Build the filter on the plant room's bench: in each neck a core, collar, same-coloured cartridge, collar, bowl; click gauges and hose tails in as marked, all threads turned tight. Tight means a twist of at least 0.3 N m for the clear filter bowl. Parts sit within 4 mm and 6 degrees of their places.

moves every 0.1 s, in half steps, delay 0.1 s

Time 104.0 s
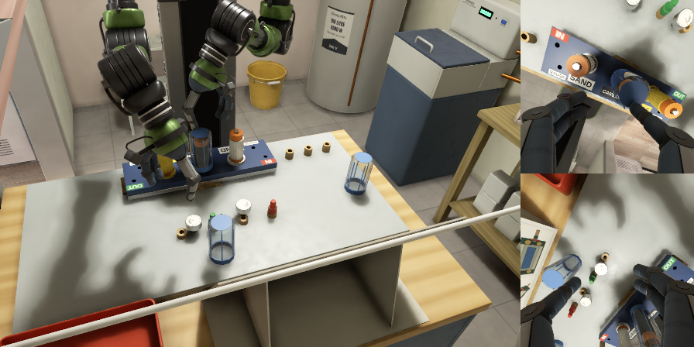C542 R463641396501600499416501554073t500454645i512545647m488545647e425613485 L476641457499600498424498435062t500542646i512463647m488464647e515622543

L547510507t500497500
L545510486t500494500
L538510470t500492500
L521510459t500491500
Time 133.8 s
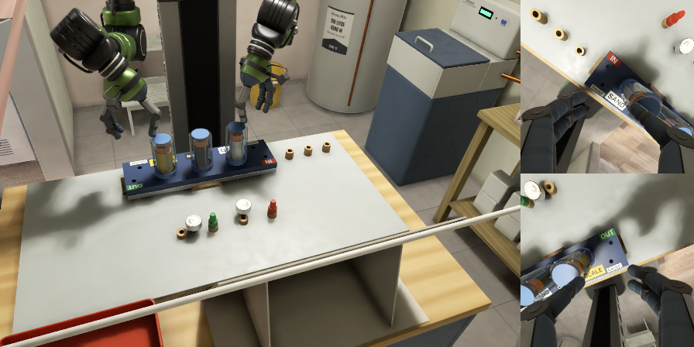C542 R435641441502600500400502499059t500461646i512537647m488536647e413623519 L503641466499600498442498418059t500540645i512464647m488464647e519623559

R545508514 L480506461t500497501
R544508493 L464506473t500500501
R538506476t500497501 L456506488t500503501
R524506462t500494501 L453506507t500506501
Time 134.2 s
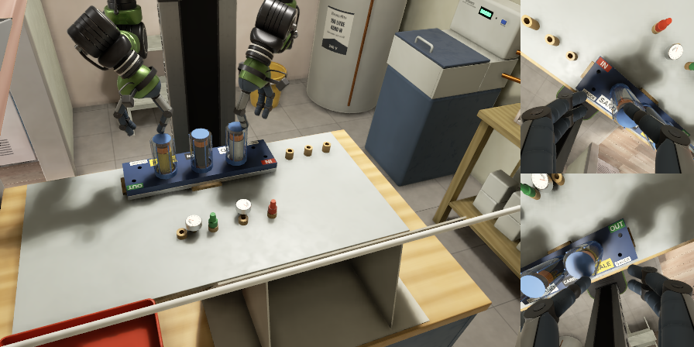C542 R441641444501600500400501498050t500469645i512537647m488536647e413623521 L501641459500600499442499418051t500532645i512464647m488464647e519623552

R510506453t500493501 L456508521t500507501
R488508455t500493501 L469508537t500507501
R473508462t500493501 L483508545t500507500
R460506478t500494501 L503508548
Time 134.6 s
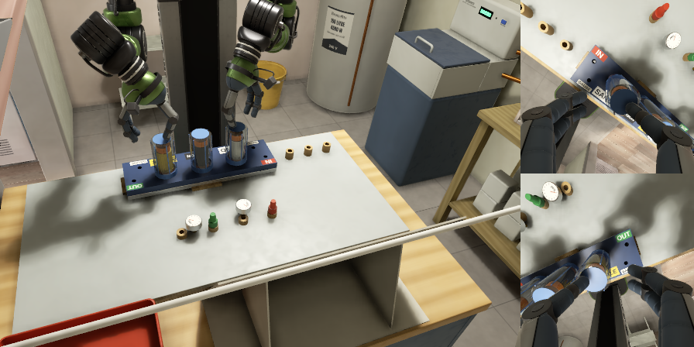C542 R444641437501600501400501498054t500465645i512537647m488536647e414622514 L495641462500600498443499418055t500536646i512464647m488464647e519623553

R455506492 L519508544t500503500
R456506510 L534506531
R461506526t500502500 L543506517t500497501
R475506543t500504500 L547506498t500495500
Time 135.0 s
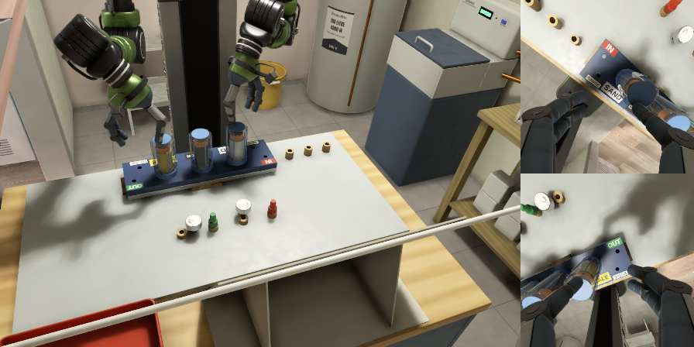C542 R437641435502600500400502498063t500456646i512537647m488536647e413622512 L497641468499600498442498418063t500544645i512464647m488464647e520623560

R490506550t500505500 L542506483t500494500
R510506549t500506500 L531506466t500494500
R527506541t500506500 L517506457t500494500
R540506528t500505500 L495506456
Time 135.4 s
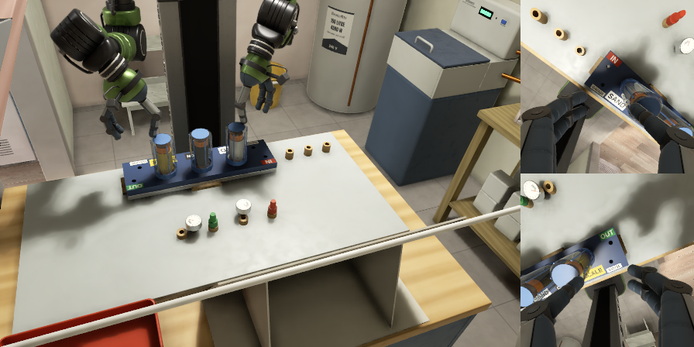C542 R434641441502600500400502499060t500459646i512537647m488536647e413623519 L503641466499600499442498418059t500540645i512464647m488464647e519623559

R547506512t500503500 L480506461
R545506494 L464506473
R538506476 L456506488t500504501
R520506463t500496501 L458506509t500505501
